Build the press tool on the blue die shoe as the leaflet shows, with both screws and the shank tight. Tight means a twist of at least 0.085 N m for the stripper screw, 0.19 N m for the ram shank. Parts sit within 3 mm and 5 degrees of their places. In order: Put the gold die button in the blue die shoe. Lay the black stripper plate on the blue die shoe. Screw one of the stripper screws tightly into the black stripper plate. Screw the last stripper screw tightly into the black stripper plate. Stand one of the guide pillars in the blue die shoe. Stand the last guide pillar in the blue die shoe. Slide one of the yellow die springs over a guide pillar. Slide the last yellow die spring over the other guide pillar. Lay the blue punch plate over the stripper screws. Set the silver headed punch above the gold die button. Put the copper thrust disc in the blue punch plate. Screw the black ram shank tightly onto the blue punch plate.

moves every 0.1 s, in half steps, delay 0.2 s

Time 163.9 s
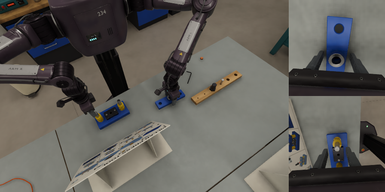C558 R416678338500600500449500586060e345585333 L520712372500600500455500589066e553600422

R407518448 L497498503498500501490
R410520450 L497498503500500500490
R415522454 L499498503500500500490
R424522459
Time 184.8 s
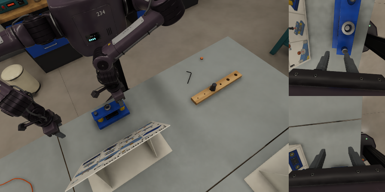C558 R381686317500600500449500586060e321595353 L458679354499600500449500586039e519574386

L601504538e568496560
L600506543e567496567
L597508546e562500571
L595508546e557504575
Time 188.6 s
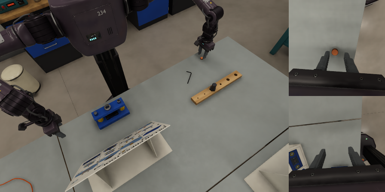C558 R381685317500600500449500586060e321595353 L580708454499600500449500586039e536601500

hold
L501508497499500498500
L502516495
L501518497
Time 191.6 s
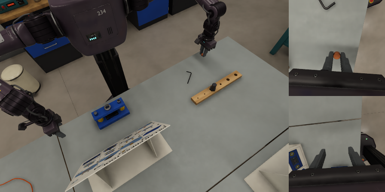C558 R381685317500600500449500586060e321595353 L576697441500600500449500586019e538601498

L427478380e551496429
L416472384e550492420
L408466393500502500500
L402464406
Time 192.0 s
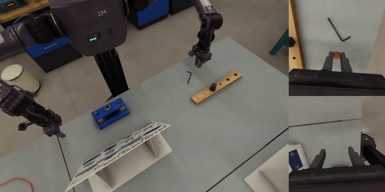C558 R381685317500600500449500586060e321595353 L560693414500600500450500587019e548601483

Re504498499 L398462422499502503500e532470412
L397460439
L402460459e513454425
L410466481500498500500e507456438
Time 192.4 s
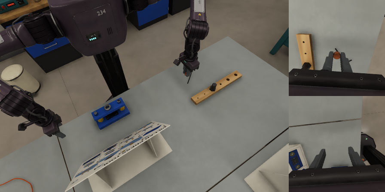C558 R381685317500600500449500586060e321595353 L539685396500600500451500587019e555595464

Re503498497 L432468495500496500500e502460457
L450478508501496502500e499472475
L471486508e500482487
L488494507e499492492
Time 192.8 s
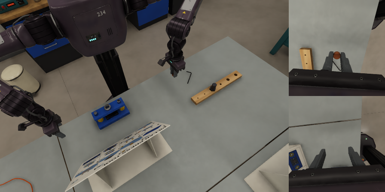C558 R381685317500600500449500586060e320595354 L523678394500600500450500586019e556587455

hold
hold
hold
hold
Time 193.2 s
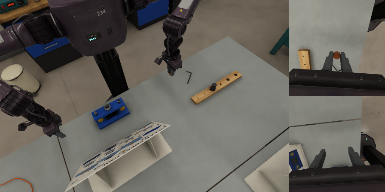C558 R381686317500600500449500586060e321595353 L521678394500600500449500586019e556586454

L501500504
hold
hold
hold
L480496492
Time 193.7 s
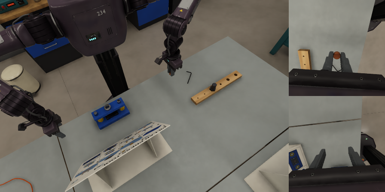C558 R381685317500600500449500586060e321595353 L521678394500600500449500586019e556586455

L459494481
L438494469
L420492461e482462392
L410492456
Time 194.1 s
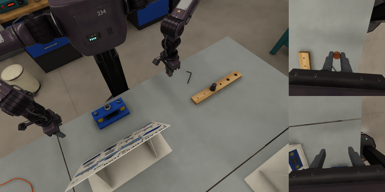C558 R381685317500600500449500586060e321595353 L516677391500600500449500586019e556582444

L407492453
L407494453
L407494455e444486391
L407496455e438488399
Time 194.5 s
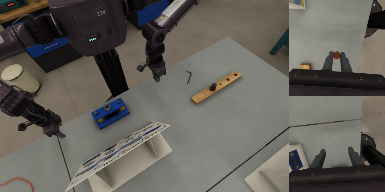C558 R381686317500600500449500586060e320595353 L496676381500600501449500586019e548576417

L407496455498498501500e433496407
L407498455e427500416
L409498454
L409500454
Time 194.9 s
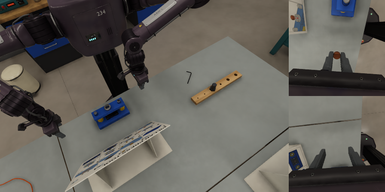C558 R381686317500600500449500586060e320595353 L475675370500600500449500586019e533574396

L410504456
L410506456
L410510456e408512452
L417518458
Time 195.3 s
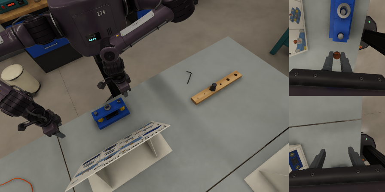C558 R380686317500600500449500586060e321595353 L454676359500600501449500586019e515577382

L428524464
L451528477
L474528488
L492516496
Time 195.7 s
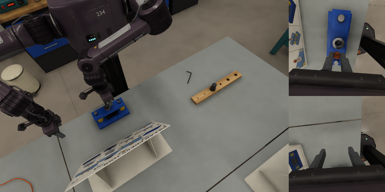C558 R380686317500600500449500586060e321595353 L436680350501600501449500586019e498582375

L501504502
hold
hold
hold
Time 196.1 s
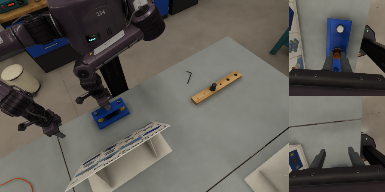C558 R381686317500600500449500586060e321595353 L435684349500600500449500586019e497583374

L501500504499500498500
L501502504
L501504504
L501504504500502500500
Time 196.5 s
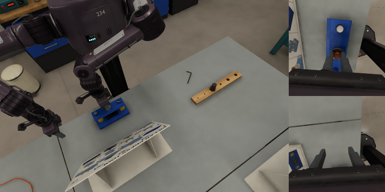C558 R380686317500600500449500586060e321595353 L434684349501600500449500586019e496583374

L503504503
L503504503500500500510
L501502502
hold
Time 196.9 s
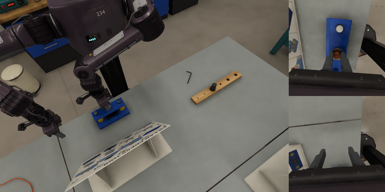C558 R381686317500600500449500586060e321595353 L435685349501600500449500586019e496584374

hold
hold
hold
hold
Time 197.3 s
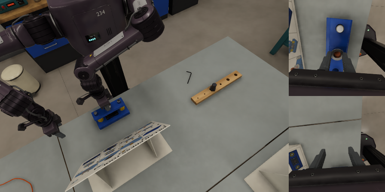C558 R381686317500600500449500586060e321595353 L435686349501600500449500586029e496584374

hold
L508480505500500500516
L520464508
L548462515
L574470522e565472526
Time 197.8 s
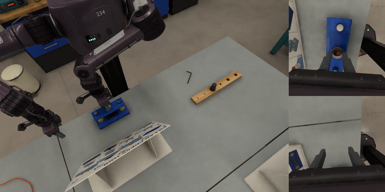C558 R380686317500600500449500586060e321595353 L436682349501600500449500586029e498582375

L594478526e579474535
L601484527e583480542
L604488529e583486549
L604492529e579488554
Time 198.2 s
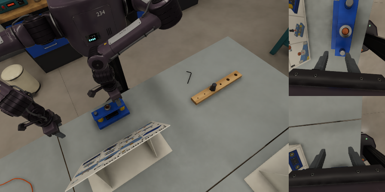C558 R381685317500600500449500586060e321595353 L455677354501600500449500586045e516576383

L603496527e575492560
L603498527e570494564
L604498529e566496570
L604500529e561498574
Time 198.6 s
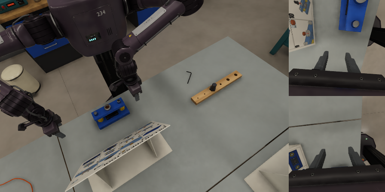C558 R380686317500600500449500586060e320595354 L478676360501600500449500586045e533574397

L606502528e555502576
L605502526e549504576
L603504527e542508576
L604504529e536510576
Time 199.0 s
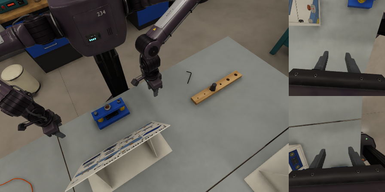C558 R381685317500600500449500586060e320595354 L501676365500600500449500586045e546575415

L604506529e528510571
L603506527
L603508527e521526565
L604508529e518532562
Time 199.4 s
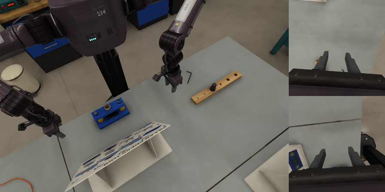C558 R381686317500600500449500586060e320595354 L524677371500600500449500586045e553577432

L604510529500500500500
L603512527
L601514525
L601516527e505526526
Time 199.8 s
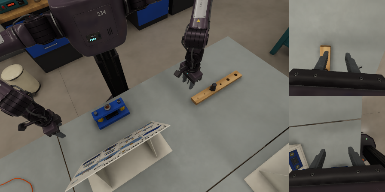C558 R381685317500600500449500586060e320595354 L547680376500600500449500586045e556583445

L601518527
L599522526
L592526524e502522495
L580528522
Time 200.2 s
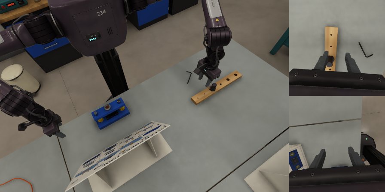C558 R381685317500600500449500586060e320595354 L570684382500600500449500586045e557588450

L555530516
L531526508e502516487
L512516504
hold
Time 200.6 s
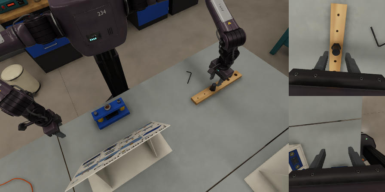C558 R381685317500600500449500586060e320595354 L583691385500600500449500586045e557592448

L498498501
hold
L499500503
L496512501
L494524502
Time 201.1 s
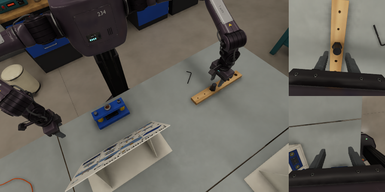C558 R381685317500600500449500586060e320595354 L584692385500600500449500586045e557593448

L496530501
L498534501
L498530501e502518487
L498524501500500500460e502518489
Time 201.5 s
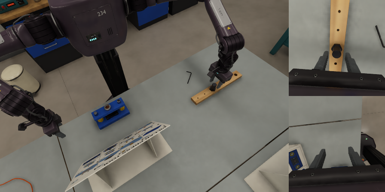C558 R381685317500600500449500586060e320595354 L583698385500600500449500586045e557595446

L499514503500500500460
L498504501500500500460
hold
L499498503500500500461
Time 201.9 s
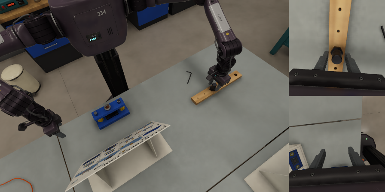C558 R381685317500600500449500586060e320595354 L583702385500600500449500586045e558597445

L499498503
hold
hold
hold
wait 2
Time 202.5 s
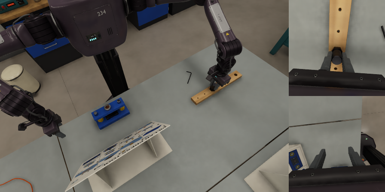C558 R381685317500600500449500586060e320595354 L583703385500600500449500586025e558597445

L499478503
L494458500
L471448496498498501500
L443446489500496500500
L419450482500496500500
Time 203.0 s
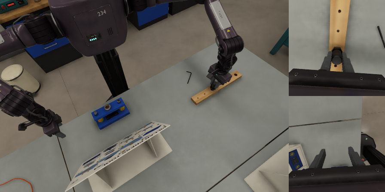C558 R381685317500600500449500586060e320595354 L581696385500600500449500586025e557595448

L403456478500496500500
L396464476500496500500
L396468476500496500500e499484473
L396470476
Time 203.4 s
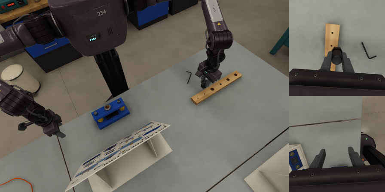C558 R381685317500600500449500586060e320595354 L561686380501600500446501584025e557594450

L396470476501496502500
L394474477e496482448
L394476477500498500500e490470438
L393476475498496501500e487466435
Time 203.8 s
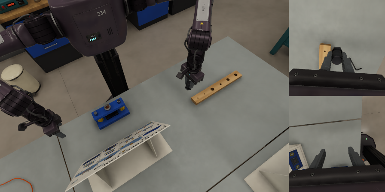C558 R381685317500600500449500586060e320595354 L538681374500600500444500583025e557590442

L394478477e480466426
L392480477501498502500e475468420
L394482478501496502500e466464417
L395480474e459466417
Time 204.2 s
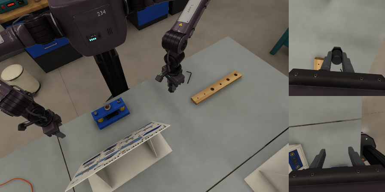C558 R381686317500600500449500586060e320595354 L514676369500600500442500581025e553583426

L394482477500496500500e454478414
L392484477e447492413
L394486477498498501500e439480420
L394488477499496503500e428472424
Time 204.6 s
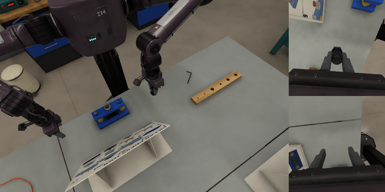C558 R381686317500600500449500586060e320595354 L491673363501600500440500580025e543577407

L394488478e423482428
L396490478500496500500e422496432
L396492478e418504436
L394496477498496501500e415508441
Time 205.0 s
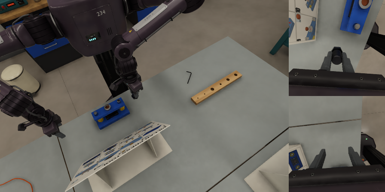C558 R380686317500600500449500586060e320595354 L467671357500600500437500578025e526573391

L396502478e413514448
L401508478498496501500e414516456
L412514481e415518465
L438522488501496502500e438522476
